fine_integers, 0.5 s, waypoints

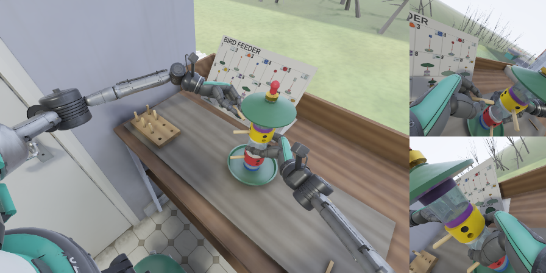R 585 -1 1077, -8 92 -39, 100 9 0, 43, tips 14 17 124, 23 73 125, 6 77 125, -10 43 56, -22 42 51. L 615 103 1126, -20 -87 -46, -98 21 3, 0, tips 19 -41 124, 19 -62 126, 6 -44 74, -10 -40 66, -21 -39 60. Base. Camera 200 -159 1538, 48 47 -74, 69 -73 -1
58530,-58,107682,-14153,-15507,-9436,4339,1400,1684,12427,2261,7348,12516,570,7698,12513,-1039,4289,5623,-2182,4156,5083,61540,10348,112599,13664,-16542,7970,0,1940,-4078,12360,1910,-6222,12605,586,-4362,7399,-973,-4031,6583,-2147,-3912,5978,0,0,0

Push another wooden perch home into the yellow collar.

58168,-160,107665,-10628,-17431,-7093,2876,1985,6473,10527,2093,5047,11889,538,5214,11665,-1057,4279,5617,-2108,4080,5123,61630,8195,112909,13512,-15870,8172,0,1969,-4356,12267,1885,-5933,12518,584,-4363,7410,-960,-4042,6582,-2127,-3914,5988,4,-9,-1
